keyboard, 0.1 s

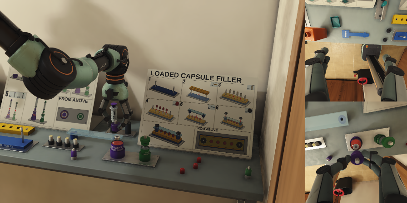R -115 468 1082, 0 100 0, 95 0 -33, 23, tips 0 -20 144, 12 21 146, -12 21 146. L -959 288 1248, 0 100 0, 97 0 -23, 126, tips 0 75 145, 12 -74 147, -12 -74 147. Base. Camera 604, 1 34 94, 100 -2 0

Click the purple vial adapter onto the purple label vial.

R> f5 w4 k1 l1 x15
